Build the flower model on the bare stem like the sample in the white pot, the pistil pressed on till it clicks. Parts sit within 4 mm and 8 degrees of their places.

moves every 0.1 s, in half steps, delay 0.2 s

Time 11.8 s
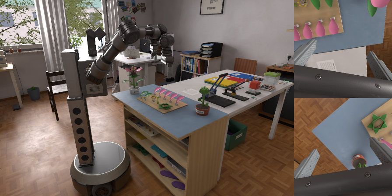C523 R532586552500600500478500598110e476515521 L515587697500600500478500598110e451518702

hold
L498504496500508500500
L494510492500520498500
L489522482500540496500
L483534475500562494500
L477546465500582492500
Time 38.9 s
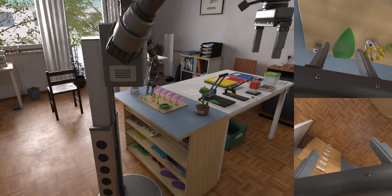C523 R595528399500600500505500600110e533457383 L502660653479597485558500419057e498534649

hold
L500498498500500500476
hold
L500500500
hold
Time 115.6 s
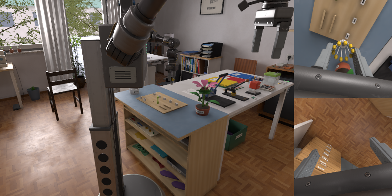C523 R594528399500600500505500600110e533458384 L554611615500600500574500567044e507528648

L584446453500528500500e595448465
L592448447500532500500e602436452
L604454440500534500500e608426440
L612462436502536498500e608422428
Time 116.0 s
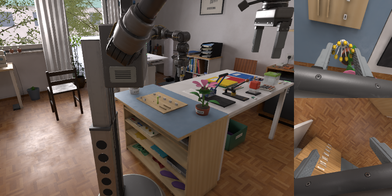C523 R594528399500600500505500600110e533458383 L572601605500600500586500550044e526519641

L612470436500536498500e601442422
L610480438500536498500e595464419
L598486443500534500500e581478423
L578494453500528498500
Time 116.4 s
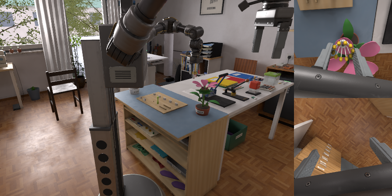C523 R595528398500600500505500600110e533458383 L597594591500600500597500524044e547507626

L557502468500520498500
L533516483500510498500
L516522491500504500500
L504514498500502500500
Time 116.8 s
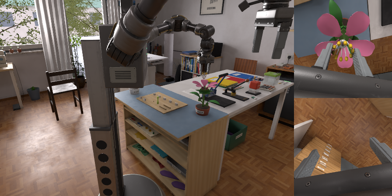C523 R595528399500600500505500600110e533458384 L607595585500600500599500512044e557506615

hold
hold
hold
hold
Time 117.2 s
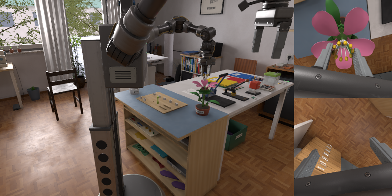C523 R594528399500600500505500600110e533458384 L607597585500600500599500511044e558507614

L500514494
L502530488
L502542486
L502540490498500500500
L500532494
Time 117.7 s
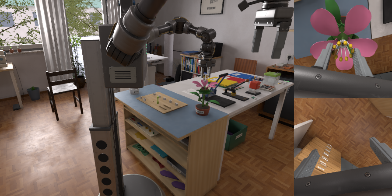C523 R594528399500600500505500600110e533458384 L608602583500600501599500511044e560510613

L500524498
L498520502
L498524502
L500526500
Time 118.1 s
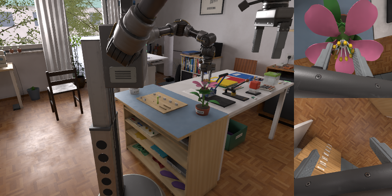C523 R594528399500600500505500600110e533458384 L608607582500600500599500511044e561513613

L500524500
L500514500
hold
hold
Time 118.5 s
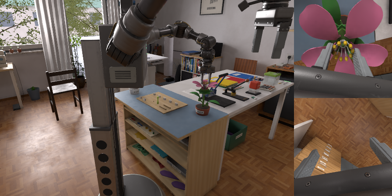C523 R595528399500600500505500600110e533458384 L608612582500600500599500511044e561516613

hold
hold
L500500500500500500511
hold
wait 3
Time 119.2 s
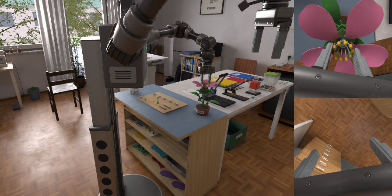C523 R595528399500600500505500600110e533458384 L608612582500600500599500511055e561516613

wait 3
L500484500
L498464500
L486448506e484464513
L471448515500500500480
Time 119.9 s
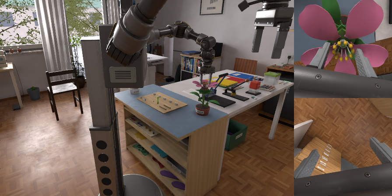C523 R595528399500600500505500600110e533458384 L608609582500600500599500511055e561514613

L447466530
L423492543
L402512557
L388520566
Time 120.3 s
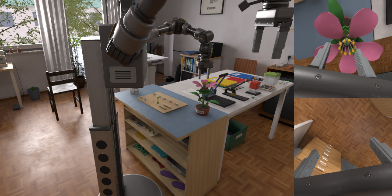C523 R595528398500600500505500600110e533458384 L600602586501600500599499511038e552510622

L380528568e399522578
L380534566
L382544564
L386550564
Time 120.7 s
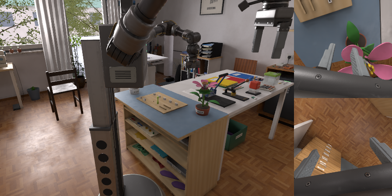C523 R594528399500600500505500600110e533458384 L575607601501600499599499511035e532515637

L388558564
L388560562
L390562562
L388562564
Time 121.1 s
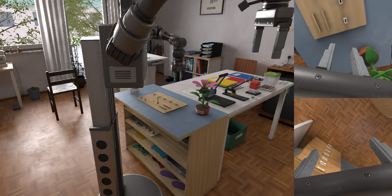C523 R594528399500600500505500600110e533458384 L555617612501600499599499511035e508525647

L390560562
L394558560e388512502
L410556551502500500500e420494499
L431554540e458486497
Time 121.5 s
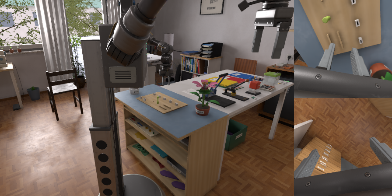C523 R594528399500600500505500600110e533458384 L531631626500600499599500511035e483531650

L461550523e496488500
L482544511e520492501
L496526502
hold
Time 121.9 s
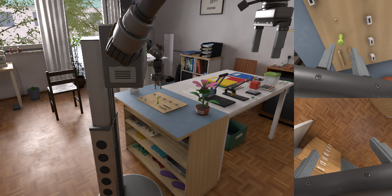C523 R594528399500600500505500600110e533458384 L521641632500600500599500511035e480528650

hold
hold
hold
L502500498
